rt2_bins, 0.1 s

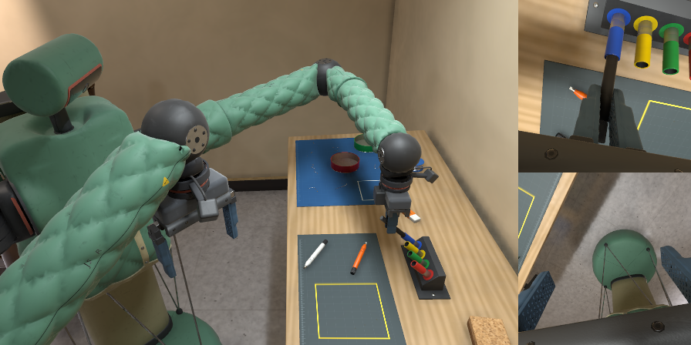R 542 45 330, 0 0 -100, 0 -100 0, 110. L 596 522 106, 0 0 -100, 71 -71 0, 10. Camera 974 -157 759, -67 52 -54, 65 75 -9

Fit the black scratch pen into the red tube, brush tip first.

0 128 128 128 128 128 128 0 124 123 135 128 128 128 255
